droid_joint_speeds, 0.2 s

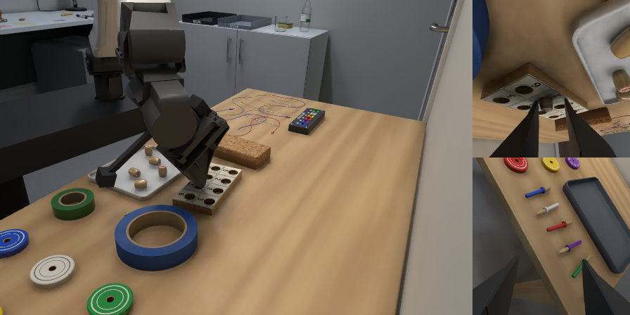R joints -54 13 139 32 39 52, 310 -379 76, 60 49 -63, 80 -43 43, 75. L joints 25 40 86 64 126 105, 441 195 28, 11 60 -79, -97 23 3, 31. Camera 819 -193 347, -53 71 -46, 79 62 4

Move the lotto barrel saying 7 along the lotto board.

[0.00, 0.00, 0.00, 0.00, 0.00, 0.00, 0.00, 0.05, 0.05, -0.03, 0.01, 0.17, 0.00, 0.59]
